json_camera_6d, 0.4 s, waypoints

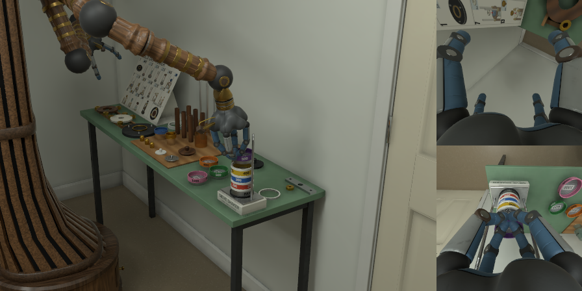R 55 29 1935, 17 86 48, 17 -50 85, 4, tips 0 -14 177, 11 -2 178, 0 10 179, -10 0 179. L -620 -437 2958, 18 56 81, 12 81 -58, 195, tips 0 110 179, 110 0 179, 0 -110 179, -110 0 179. Base. Camera 951, 0 -93 -37
{"right": {"position": [0.055, 0.029, 1.935], "rotation": [-0.971, 0.068, 0.230, 0.165, -0.505, 0.847], "gripper": 0.004, "thumb": [0.000, -0.014, 0.177], "index": [0.011, -0.002, 0.178], "middle": [0.000, 0.010, 0.179], "ring": [-0.010, 0.000, 0.179]}, "left": {"position": [-0.620, -0.437, 2.958], "rotation": [0.976, -0.200, -0.084, 0.115, 0.805, -0.581], "gripper": 0.195, "thumb": [0.000, 0.110, 0.179], "index": [0.110, 0.000, 0.179], "middle": [0.000, -0.110, 0.179], "ring": [-0.110, 0.000, 0.179]}, "base": [0.000, 0.000, 0.000]}

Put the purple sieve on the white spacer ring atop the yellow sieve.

{"right": {"position": [0.055, 0.041, 1.939], "rotation": [-0.972, 0.061, 0.226, 0.167, -0.496, 0.852], "gripper": 0.000, "thumb": [0.000, -0.002, 0.170], "index": [-0.010, 0.003, 0.165], "middle": [0.000, -0.014, 0.163], "ring": [0.014, 0.000, 0.163]}, "left": {"position": [-0.620, -0.437, 2.958], "rotation": [0.976, -0.201, -0.084, 0.116, 0.806, -0.581], "gripper": 0.195, "thumb": [0.000, 0.110, 0.179], "index": [0.110, 0.000, 0.179], "middle": [0.000, -0.110, 0.179], "ring": [-0.110, 0.000, 0.179]}, "base": [0.000, 0.000, 0.000]}
